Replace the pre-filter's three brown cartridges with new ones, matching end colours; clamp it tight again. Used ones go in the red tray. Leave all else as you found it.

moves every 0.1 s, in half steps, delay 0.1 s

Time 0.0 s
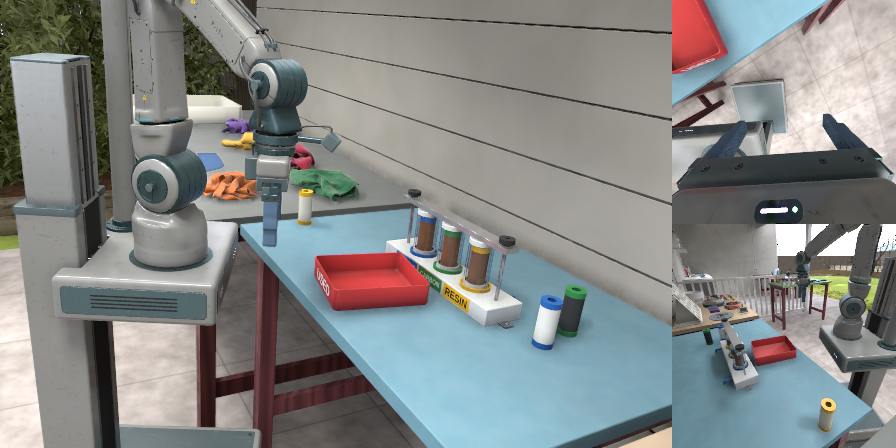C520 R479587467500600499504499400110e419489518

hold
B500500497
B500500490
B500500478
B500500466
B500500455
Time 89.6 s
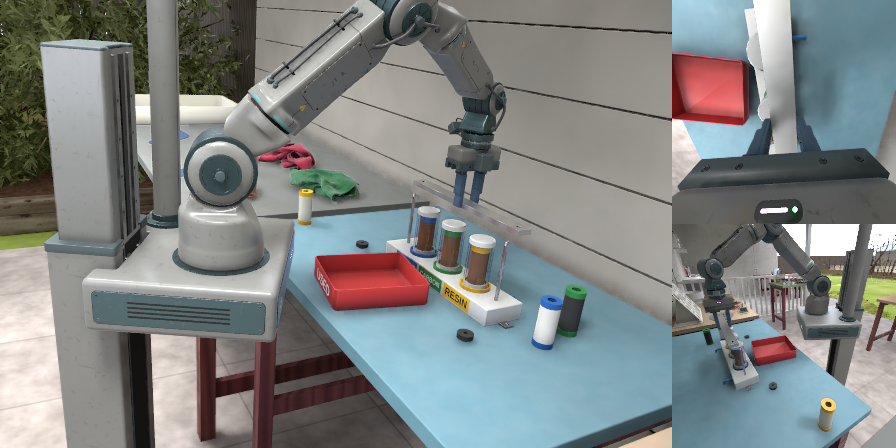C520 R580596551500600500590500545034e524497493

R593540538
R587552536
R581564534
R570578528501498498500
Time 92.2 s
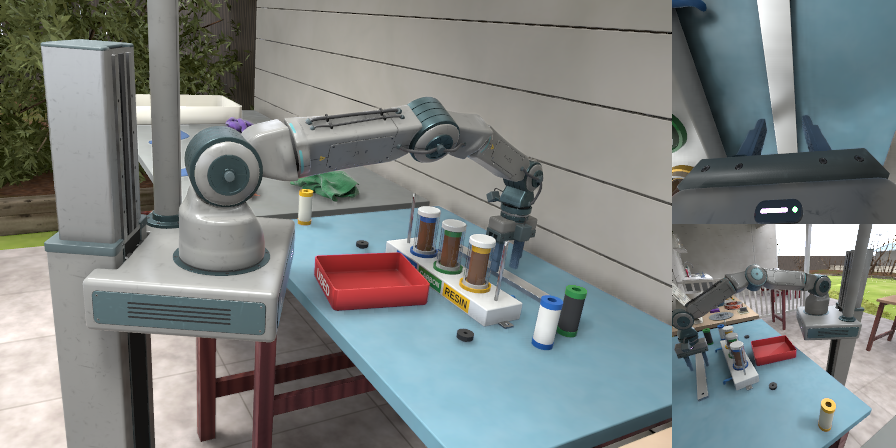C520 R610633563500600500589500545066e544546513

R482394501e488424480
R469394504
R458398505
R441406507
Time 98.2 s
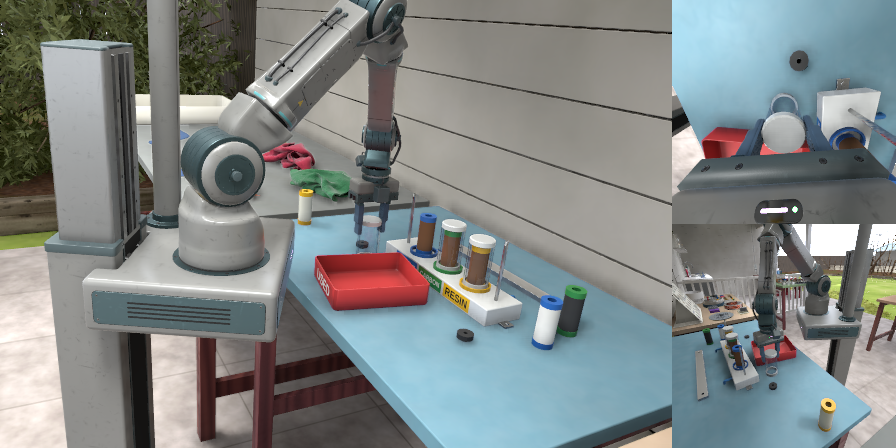C520 R529623573500600500590500544065e514498517

hold
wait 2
R500490500
R500476500
R500452500
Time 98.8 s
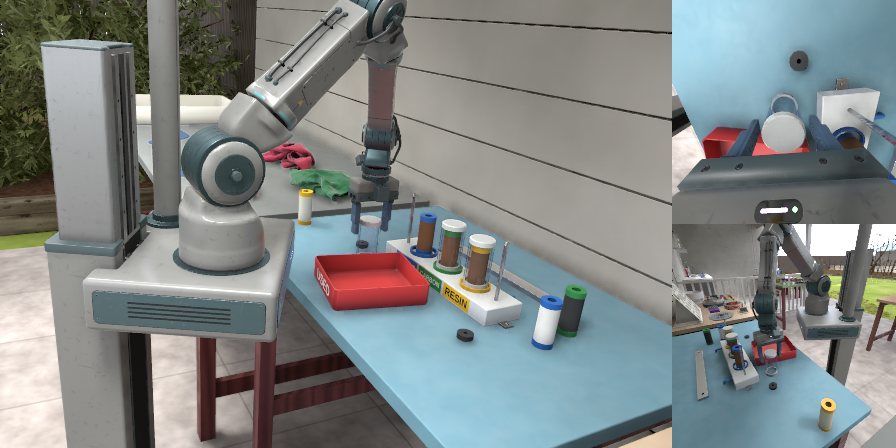C520 R529622573500600500590500544070e514498517

R501430498
R512412497
R525404497500498500487
R551416494
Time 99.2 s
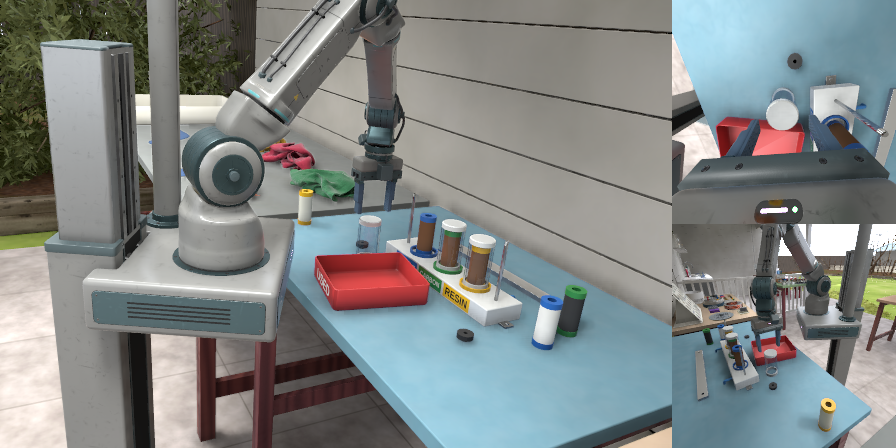C520 R530607573500600500590500544070e510492511

R572436493
R593466489
R603490490
R601516488
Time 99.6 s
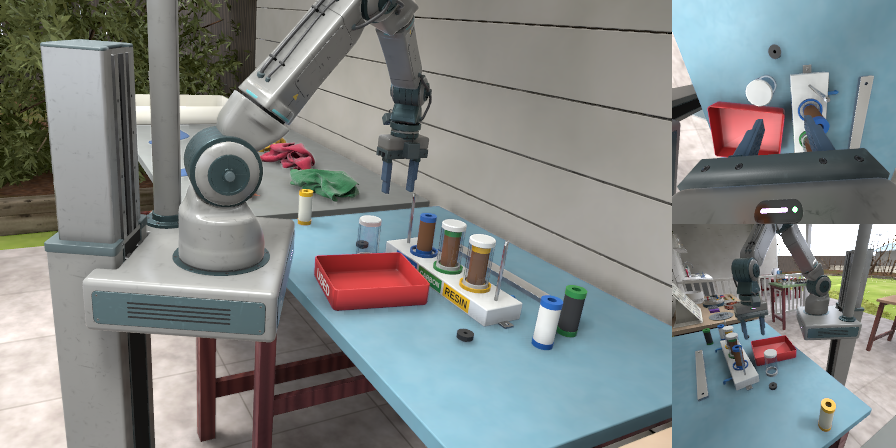C520 R545596571500600500589500545057e511490504

R591534491
R565556493
R538570497
R514570498
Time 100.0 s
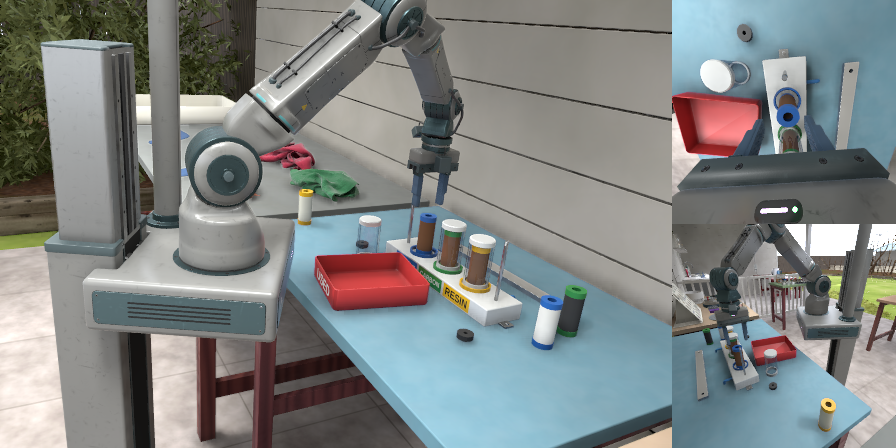C520 R562604569500600500589500545057e521499505

R503560500
R498544499
R498532499
R500516500
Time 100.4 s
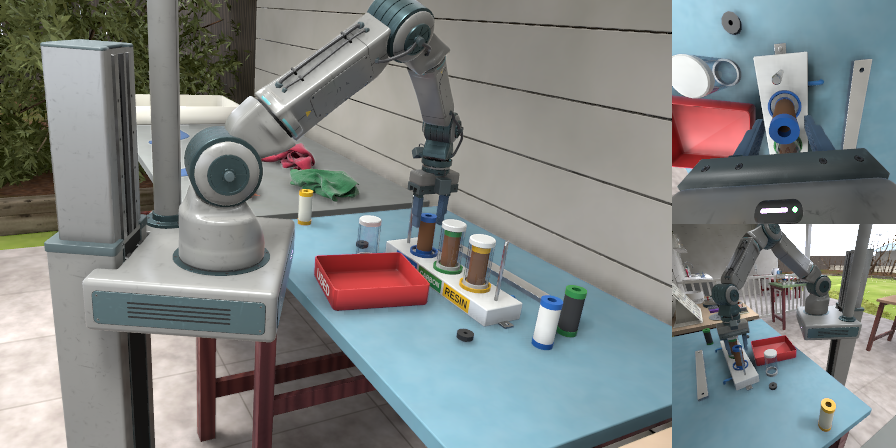C520 R563616569500600500589500545057e526505508

hold
hold
R500498500500500500474
hold
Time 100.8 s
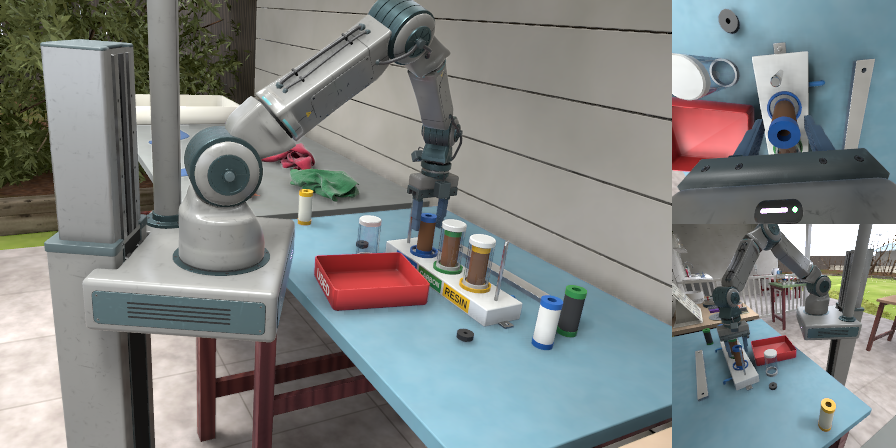C520 R563617569500600500589500545057e526506509

hold
hold
hold
R500500500
R500500500500500500490
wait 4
R500490500
R500480500
R500470500
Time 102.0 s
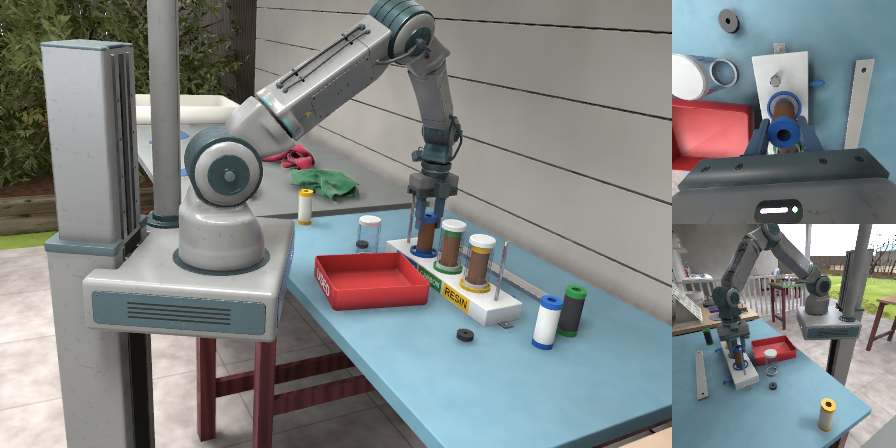C520 R563617569500600500589500545039e526506509

R500464500
R500456500
R498456496
R489464481
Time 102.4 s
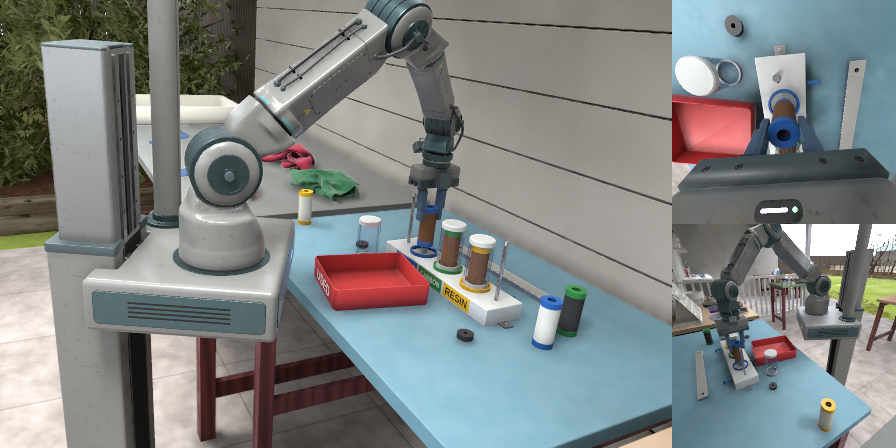C520 R563610569500600500589500545039e524503507

R479472463
R463482435
R449488413
R440494399
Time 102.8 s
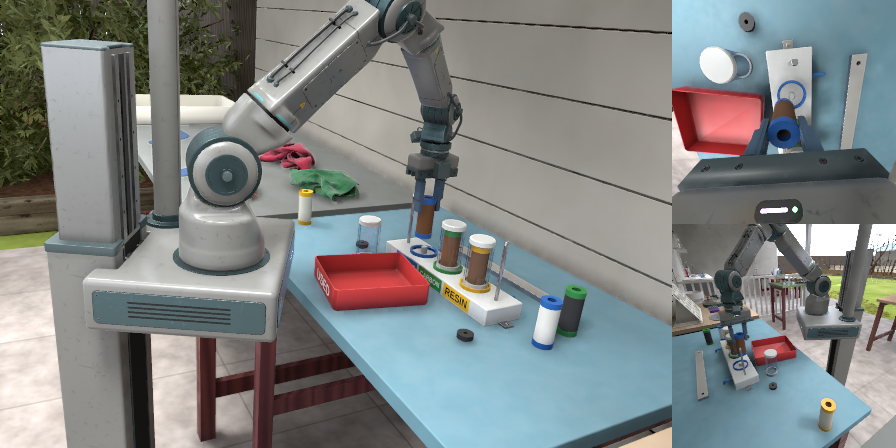C520 R559604563500600500589499545039e519496501

R440496396
R440502396
R440508399
R445518408
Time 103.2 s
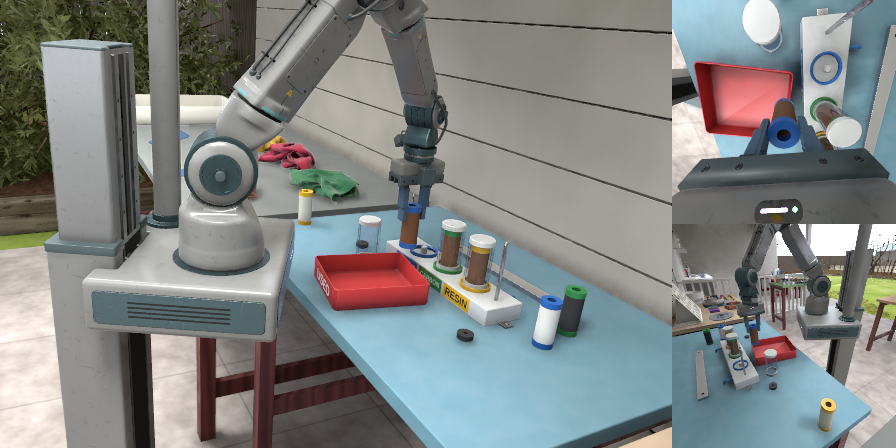C520 R547604542501600500589499545039e509485490

R456524427499502502500
R474528456
R489528481
R497520495
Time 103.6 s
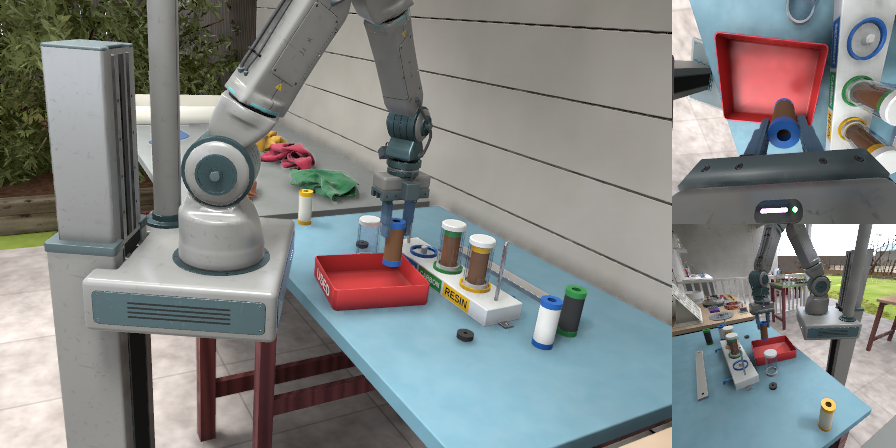C520 R538608527500600500590500544039e503481484

hold
hold
hold
hold
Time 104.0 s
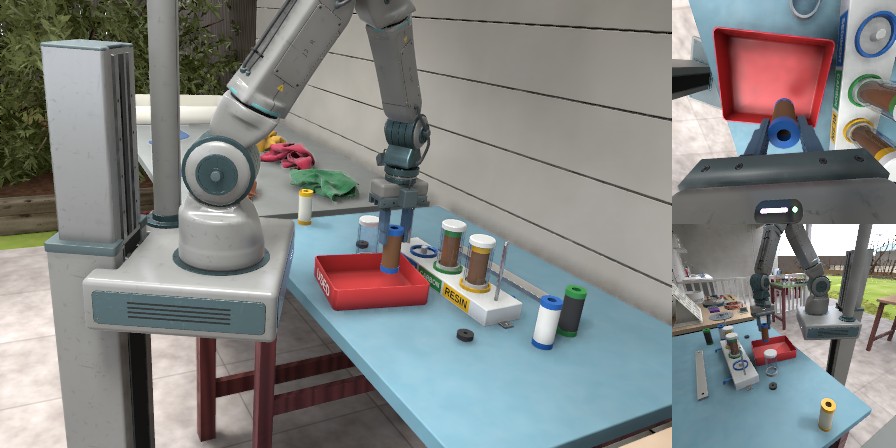C520 R537610526500600500590500544039e504481485

hold
R500510500
R500526500
R500546500
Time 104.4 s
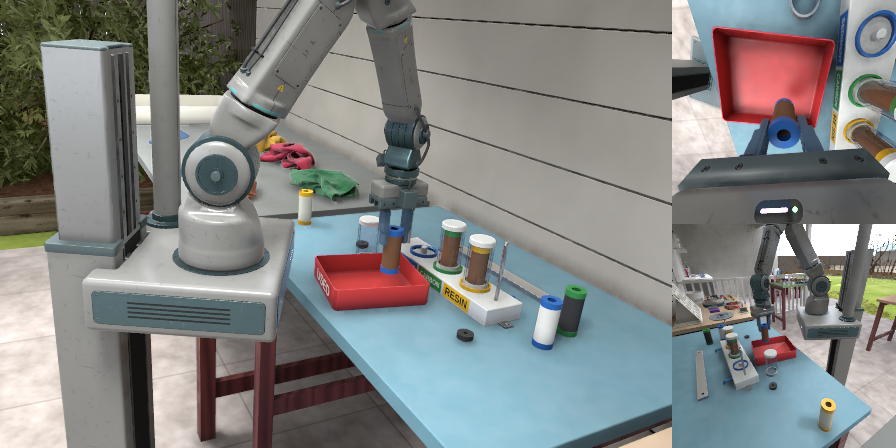C520 R537612526500600500590500544039e505482485

R500558500
R500552500
R500540500
R500526500
